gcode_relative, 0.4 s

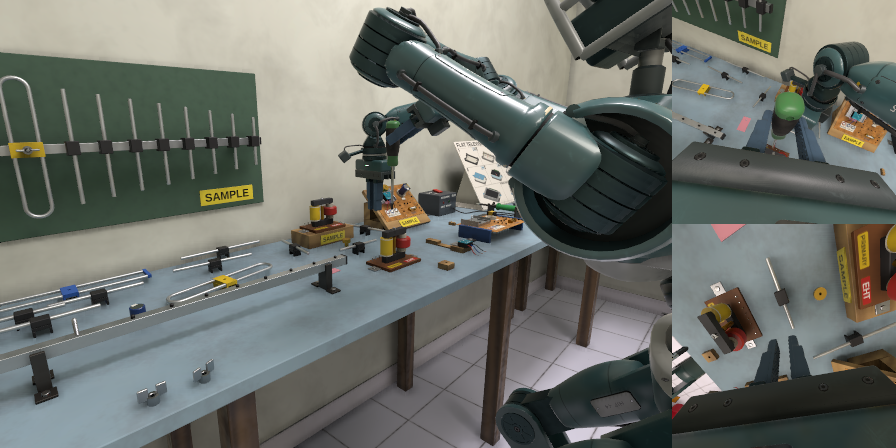R 567 -99 126, -1 0 -100, 95 -31 -1, 15. L 464 -36 301, 84 4 -54, 5 -100 -1, 33. Base. Camera 4 739 323, 62 -75 -24, -77 -64 -2

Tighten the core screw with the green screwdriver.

T1 G91 G1 X11.1 Y-5.9 Z-0.7
T2 G91 G1 X-2.4 Y-9.4 Z-16.6 A0.0 B0.0 C0.0 S0.0
